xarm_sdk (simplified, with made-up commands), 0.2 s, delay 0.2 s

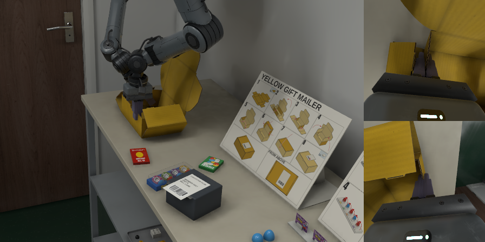R 80 -29 66, -2 0 -100, -100 -1 2, 2. L 198 149 34, 54 0 -84, 0 -100 0, 7. Base. Camera -462 -1616 863, 37 82 -44, 92 -40 4
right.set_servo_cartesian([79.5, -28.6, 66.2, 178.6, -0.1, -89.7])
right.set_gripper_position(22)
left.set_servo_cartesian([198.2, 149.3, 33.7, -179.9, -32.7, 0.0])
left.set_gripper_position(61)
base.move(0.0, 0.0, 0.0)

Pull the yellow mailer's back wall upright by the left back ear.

right.set_servo_cartesian([81.8, -28.1, 64.5, 179.1, -0.1, -90.5])
right.set_gripper_position(4)
left.set_servo_cartesian([186.1, 147.7, 23.5, -179.7, -26.1, -0.7])
left.set_gripper_position(41)
base.move(-0.1, 0.1, 0.0)
